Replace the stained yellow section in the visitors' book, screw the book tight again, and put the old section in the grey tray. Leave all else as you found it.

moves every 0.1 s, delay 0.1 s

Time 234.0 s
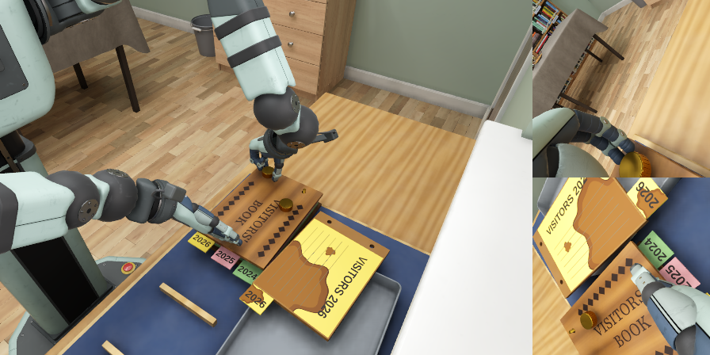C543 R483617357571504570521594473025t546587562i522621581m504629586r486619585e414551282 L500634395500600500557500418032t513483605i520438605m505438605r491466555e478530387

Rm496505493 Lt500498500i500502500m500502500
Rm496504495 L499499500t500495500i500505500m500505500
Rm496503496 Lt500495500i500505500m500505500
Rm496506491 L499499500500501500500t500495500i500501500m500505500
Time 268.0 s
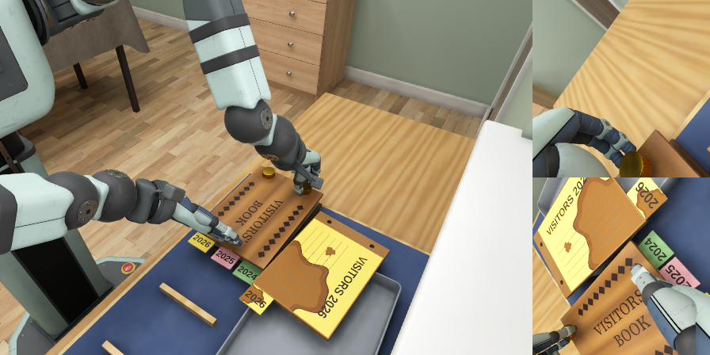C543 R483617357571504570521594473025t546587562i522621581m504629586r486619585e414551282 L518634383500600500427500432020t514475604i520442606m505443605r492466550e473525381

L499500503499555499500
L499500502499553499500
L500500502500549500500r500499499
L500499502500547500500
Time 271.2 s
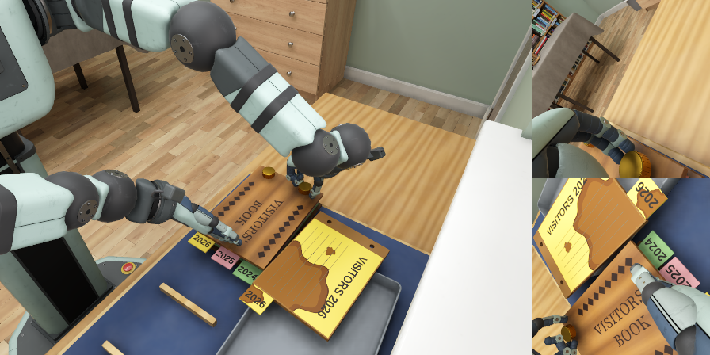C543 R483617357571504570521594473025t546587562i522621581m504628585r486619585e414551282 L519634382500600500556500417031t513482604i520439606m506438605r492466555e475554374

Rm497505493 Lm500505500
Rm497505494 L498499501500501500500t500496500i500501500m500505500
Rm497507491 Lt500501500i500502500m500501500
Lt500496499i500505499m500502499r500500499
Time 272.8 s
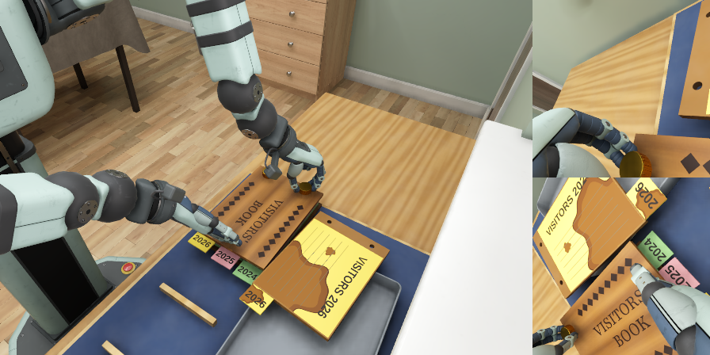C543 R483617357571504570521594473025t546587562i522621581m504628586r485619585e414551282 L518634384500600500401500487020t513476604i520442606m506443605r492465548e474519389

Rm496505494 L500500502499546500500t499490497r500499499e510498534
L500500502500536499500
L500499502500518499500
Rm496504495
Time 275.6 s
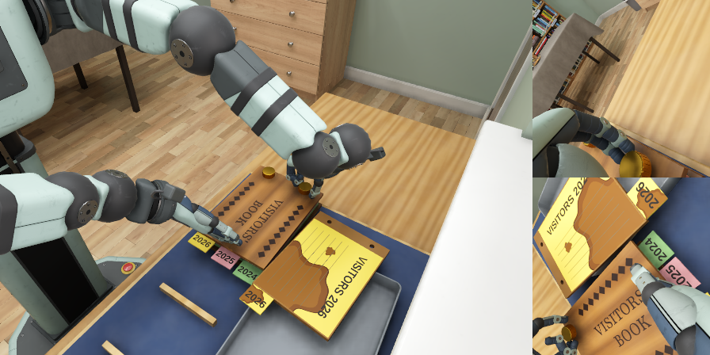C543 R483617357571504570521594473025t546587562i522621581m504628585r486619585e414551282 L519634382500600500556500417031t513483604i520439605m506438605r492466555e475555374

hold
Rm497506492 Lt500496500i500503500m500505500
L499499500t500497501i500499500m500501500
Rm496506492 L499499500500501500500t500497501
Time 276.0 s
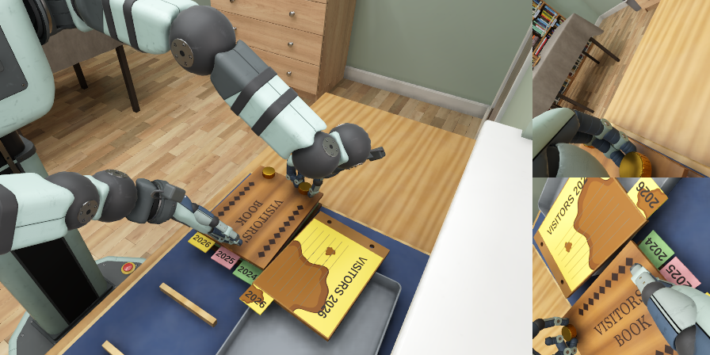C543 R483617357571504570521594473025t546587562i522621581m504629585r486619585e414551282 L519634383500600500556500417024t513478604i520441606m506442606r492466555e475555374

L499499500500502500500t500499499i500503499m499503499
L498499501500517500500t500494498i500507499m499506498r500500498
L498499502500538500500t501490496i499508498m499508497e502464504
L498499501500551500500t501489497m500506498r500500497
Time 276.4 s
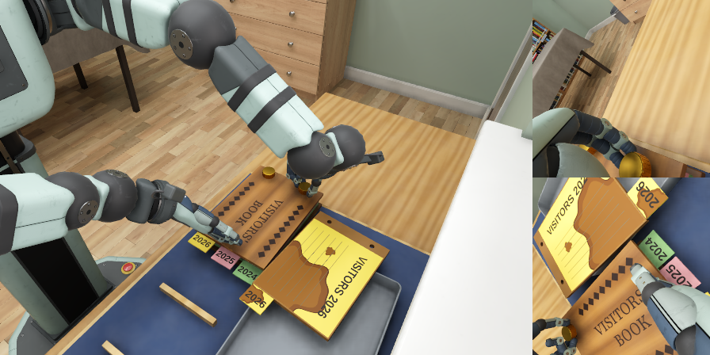C543 R483617357571504570521594474025t546587562i522621581m504629585r486619585e414551282 L519634383499600501531501405021t513477604i520443605m505444605r492466554e475547375

L497499500499555499500t501488497i499506499
L498499501499557499500t500488497r500500498
L498499501499557500500i499507499r500500498
L499499502499557500500t499489497i499508498m500505498r500500498
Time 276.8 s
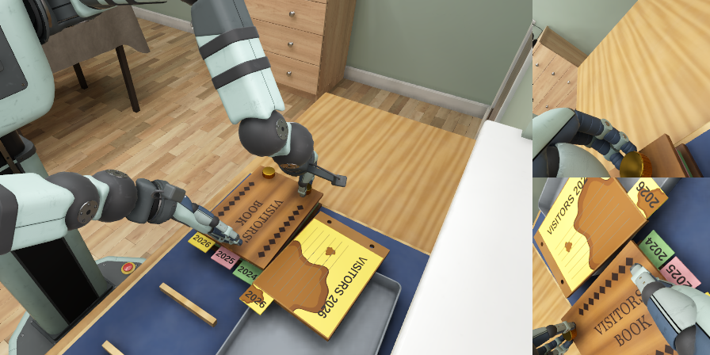C543 R483617357571504570521594473025t546587562i522621581m504629585r486619585e414551282 L518634383500600500451500413020t514476604i520442606m505444605r492466551e474530380

L499500502499556500500
L499500502499555500500r500500498
L499500502499553500500
Rr500499500 L499500502499551499500
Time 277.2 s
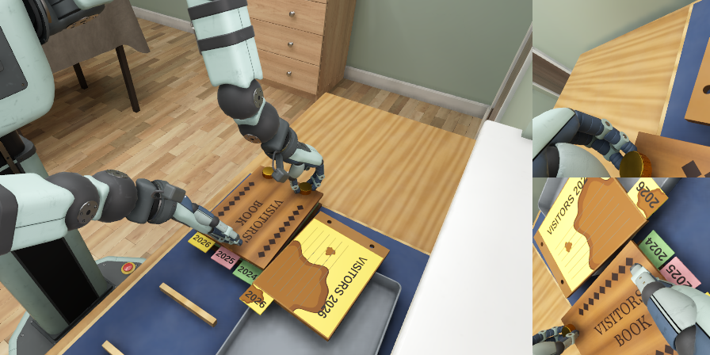C543 R483617357571504570521594474025t546587562i522621581m504629585r486619585e414551282 L518634384500600500403500476020t514476604i520442606m505444605r492466549e475520389

Rr500502497 L499500501499547499500t498490497r500499498e508494533
L500500501500543500500
Rm496505494 L500499501500529500500
Rm496506492 L500499501
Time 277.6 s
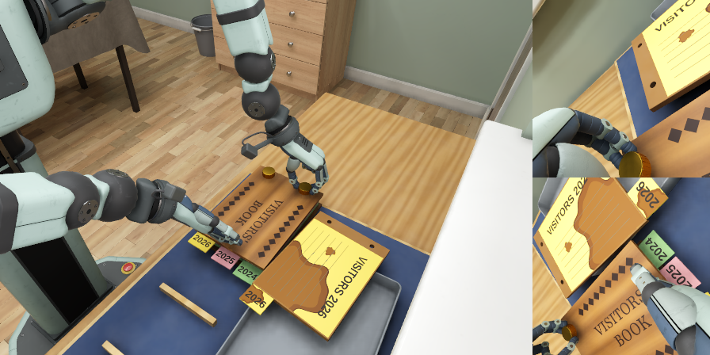C543 R483617357571504570521594473025t546587562i522621581m504629585r486619586e414551282 L518634384500600500406500534020t513476604i520442606m505444605r492465547e478519401

Rm496506493 L500499501500502500500r500499499
Rm496505494
Rm496504495 Lt499492498i499506499m501505499r500499500
L499500501t500497499i500502499m500502499r500500501
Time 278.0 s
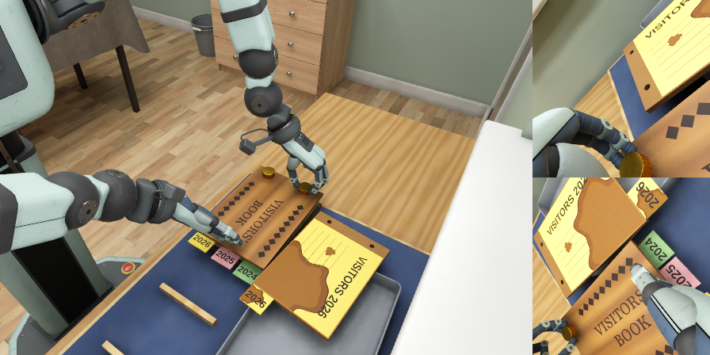C543 R483617357571504570521594473025t546587562i522621581m504629586r486619585e414551282 L519634384500600500407501536020t513476604i520443606m505444605r492464547e478519402

L499500501500497500500t500501500i500499500m500499500r500501501
L498500501500483501500r500501500
L497500500501466501500i500499500m500499500
L497500499501455500500t500501500m500499500
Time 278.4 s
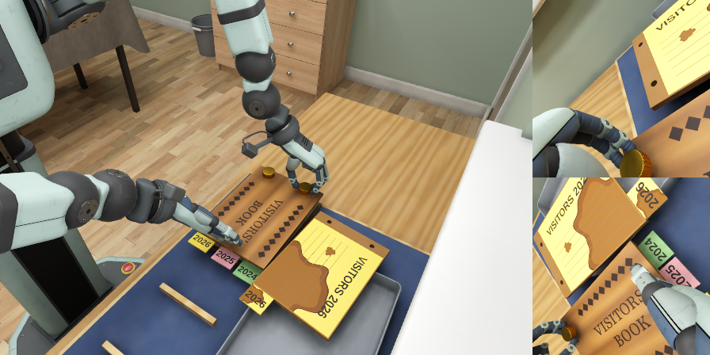C543 R483617357571504570521594473025t546587562i522621581m504629586r486619585e414551282 L518634384499600499401499511023t513477604i521440606m505442605r492465547e477519396

L498499499501450500500t500503500i499498500m500497500
Rm496505493 L499499499501446500500t500504500i499497500m500497500
L499499499501444499500
L500499498501443499500t500502500i500499500r500501503
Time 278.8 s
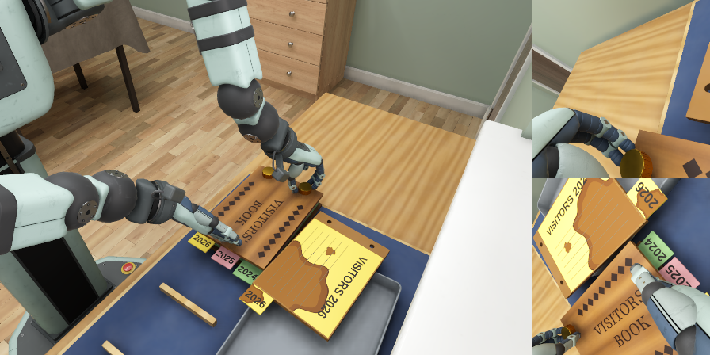C543 R483617357571504570521594473025t546587562i522621581m504628586r486619585e414551282 L518634384500600500428500431030t513481604i520437606m505439605r492465547e474524383

L500499498501443500500i500501500r500501504
L500500499501443500500t500501501r500500506
L500500499501443500500r500501505
L500500500501445501500t500501500m500499500r500500504
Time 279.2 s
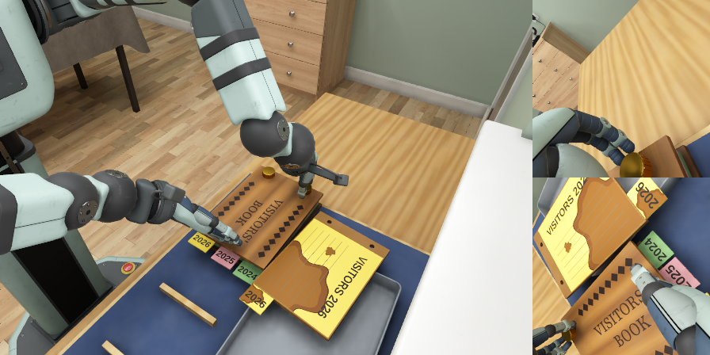C543 R483617357571504570521594473025t546587562i522621581m504628586r486619585e414551282 L518634383501600501494501400031t513482605i520438606m505439605r492466553e475538377

Rm497505494 L500499501500447501500
Re500502500 L500499498499453500500e496544491
L500499497500472500500
Rr500499500 L499498499500490500500
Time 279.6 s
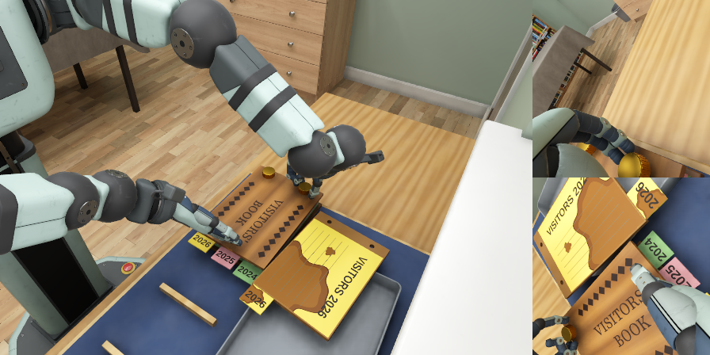C543 R483617357571504570521594473025t546587562i522621581m504629586r486619585e414551282 L519634382500600501555501416032t513483604i520438606m505438605r492466555e474555374

Rm497505493r499502497
L498499501
hold
Rm496505493r500503496
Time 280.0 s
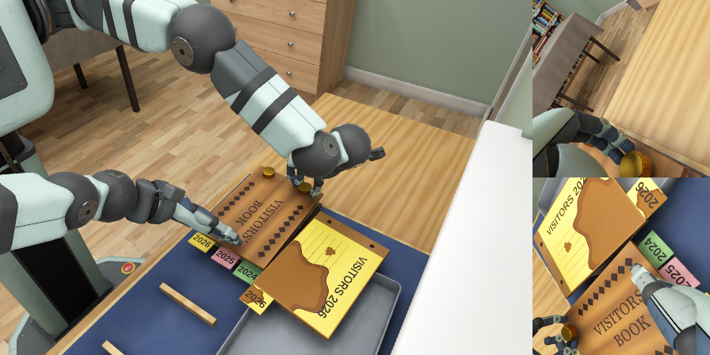C543 R483617357571504570521594473025t546587562i522621581m504628586r485619586e414551282 L519634382500600500556500417032t513483604i520438606m505438605r492466555e475554374

Lt500499500i500503500m500502500
Rm496506493 Lt500496500i500506500m500505500
L498500501500501500500i500506500
Lt500496500i500501499m500505500
Lt500496500i500500499m500504500
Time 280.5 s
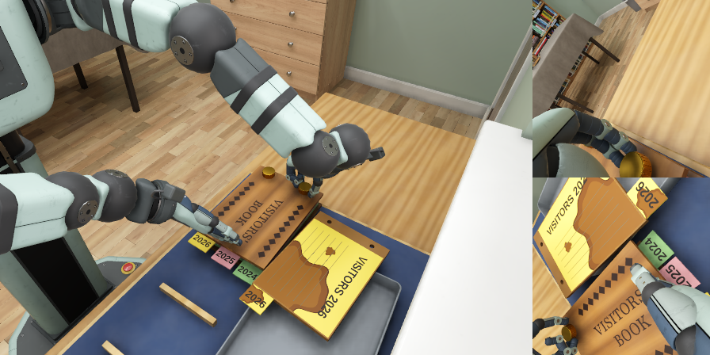C543 R483617357571504570521594473025t546587562i522621581m504629586r485619585e414551282 L518634383500600500555500417024t513479604i520442606m505443605r492466555e475554374

Lm500501500
L499500501500504500500i500505500m500502499
L498500502500523500500t500494498i499507499m500504498r500500498
L498499502500543500500t501491497i499508498m500506497
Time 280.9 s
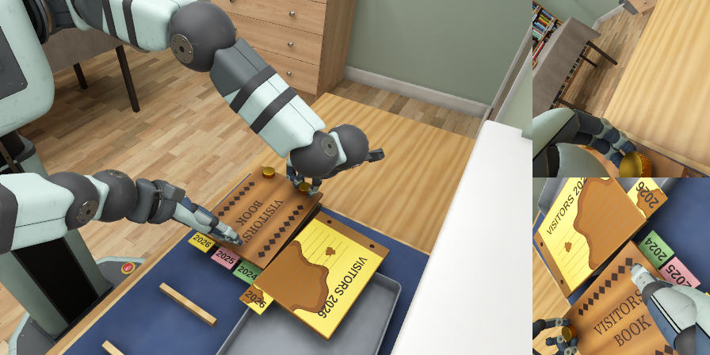C543 R483617357571504570521594473025t546587562i522621581m504629586r485619585e414551282 L518634383500600500543500410021t513478604i520443605m505444605r492466555e475551374

L497499501500553500500t500492498i499505499m500504499r500500498e500453508
L497499501499556500500m500503499r500500498
Rm496506492 L498499501499557500500t499493498m500502499r500500498
L498500502499557500500t499492498i500506499m500503499r500500498
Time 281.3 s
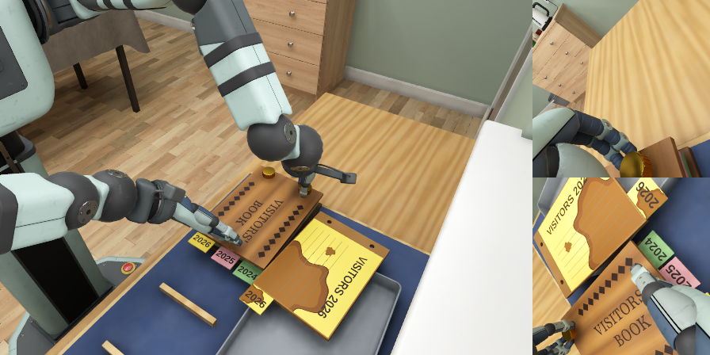C543 R483617357571504570521594473025t546587562i522621581m504629586r485619585e414551282 L518634383500600500465500406021t514477604i520443606m505445605r492466552e475532378

L498500502499557500500t499491498m500504499r500500498
L498500502500556500500t499490498i499508498r500500498
Rm496505493 L498500502500555500500r500500498
L499500502499552500500m500505498r500499498
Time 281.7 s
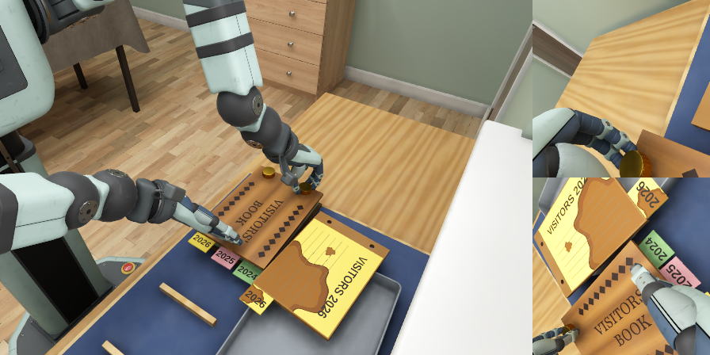C543 R483616357571504570521594473025t546587562i522621581m504629586r485619585e414551282 L518634384500600500407500463020t514476604i520442606m505444605r492466549e474522385

L499500502499550500500t499492498m500506498r500499498
L499500502499547500500
L500500502500540499500
Rr500499500 L500500502500524499500r500499499
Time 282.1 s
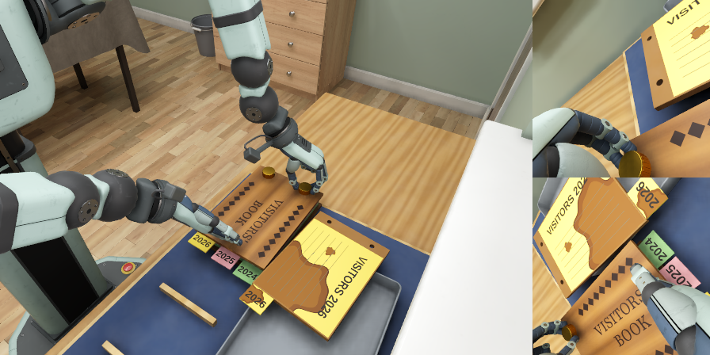C543 R483617357571504570521594473025t546587562i522621581m504629586r485619585e414551282 L518634384500600500404501529020t513476604i520442606m505444605r492465547e477519400

Rr500502497
hold
hold
Lt500494499i499505499m500503499
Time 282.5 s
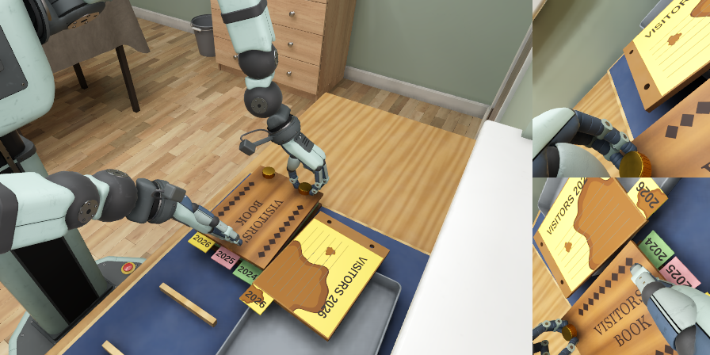C543 R483617357571504570521594473025t546587562i522621581m504629586r486619586e414551282 L519634384501600499407501536020t513476604i520442606m505444605r492464547e478519402

L498500501500496501500t500499500i500501500m500501500
L498500501501481501500t500501500i500499500m500499500
L497500501501464501500
L497500500501454500500t500501500i500500499m500499500
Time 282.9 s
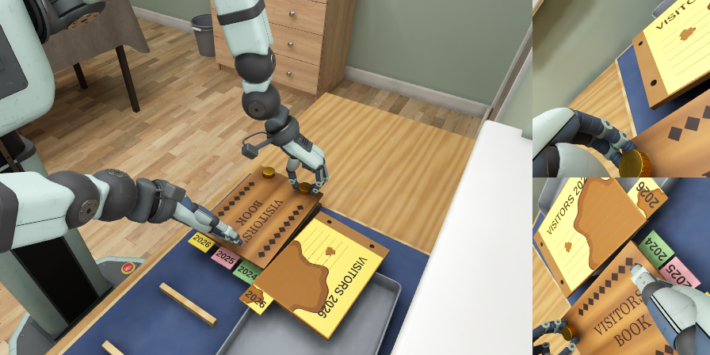C543 R483617357571504570521594473025t546587562i522621581m504629586r486619585e414551282 L518635384499600499401499510023t513477604i520440606m505443606r492464547e477519396

L498499499501449500500t500502500i499500500
L499499499502446499500t500504500i499497500m500497500
L500499499502444499500t500504500i499497500m500496499
L500499498501443499500t500503500i500498500r500501502
